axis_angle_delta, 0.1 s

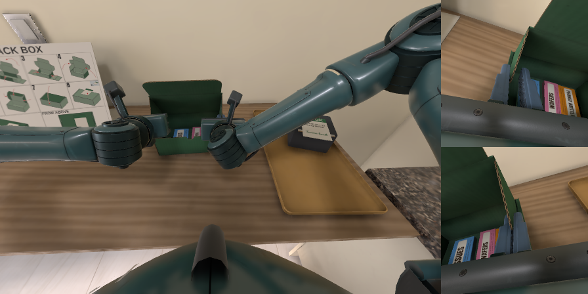R 526 -25 997, 96 1 -29, 0 -100 -4, 1. L 501 170 1017, 93 8 -37, 10 -99 3, 15. Base. Camera 112 -4 1261, 73 -3 -68, -5 -100 0

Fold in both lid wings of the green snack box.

right position: 0.0 0.0 -0.1; rotation: -0.13 0.99 -0.08 0.7; gripper: 0.0
left position: 0.0 -0.1 0.1; rotation: -0.19 0.95 0.24 0.3; gripper: 1.9
base: 0.0 0.0 0.0
